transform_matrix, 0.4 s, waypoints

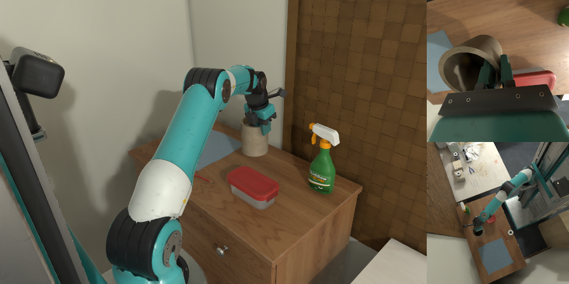R 826 155 165, 25 0 -97, -1 -100 0, 14. Camera 71 -523 698, 54 68 -50, 76 -65 -7
matrix: 0.967 -0.008 0.255 0.826 -0.007 -1.000 -0.004 0.155 0.255 0.002 -0.967 0.165; gripper: 0.014

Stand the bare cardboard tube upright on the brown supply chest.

matrix: 0.966 -0.006 0.258 0.830 -0.006 -1.000 -0.003 0.159 0.258 0.001 -0.966 0.123; gripper: 0.000
